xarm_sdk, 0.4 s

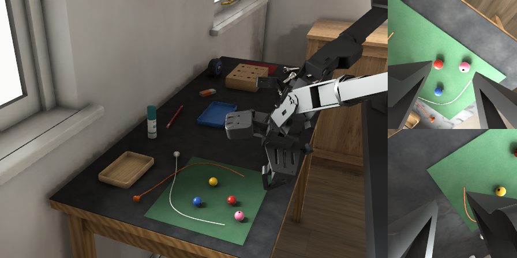R 399 -34 89, 34 19 -92, 25 93 28, 30. L 388 143 109, 26 -21 -94, -20 94 -27, 42. Camera 308 840 570, 28 -84 -46, -94 -33 2
right.set_servo_cartesian([398.7, -33.5, 88.8, 162.9, 15.5, 160.3])
right.set_gripper_position(386)
left.set_servo_cartesian([387.6, 143.0, 108.9, -164.2, 11.5, -164.6])
left.set_gripper_position(541)

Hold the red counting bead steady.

right.set_servo_cartesian([481.6, -69.7, 90.1, 171.0, 5.1, 156.1])
left.set_servo_cartesian([428.0, 120.2, 85.3, -173.4, 15.7, -139.7])
